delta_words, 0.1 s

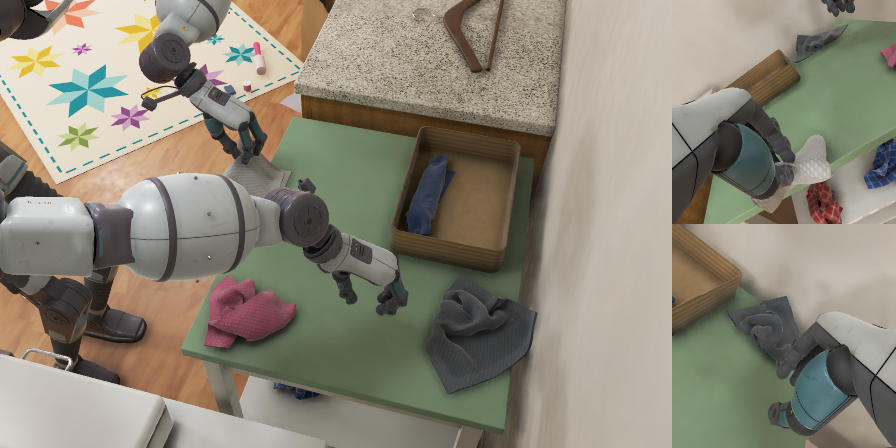R 49 959 651, 0 100 0, 99 0 -15, 34, tips 21 31 153, 30 85 154, 6 85 154. L -212 981 1042, 14 99 -5, -95 15 28, 2, tips 19 -48 152, 31 -69 153, 6 -73 154. Camera 1079, 0 76 65, 100 1 0

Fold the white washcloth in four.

R right 0 tipaway 0 open 1t500500500i500500500m500500500 L left 4 up 5 away 2 tipaway 1 tipleft 3 close 2t505479491i499514494m500507497
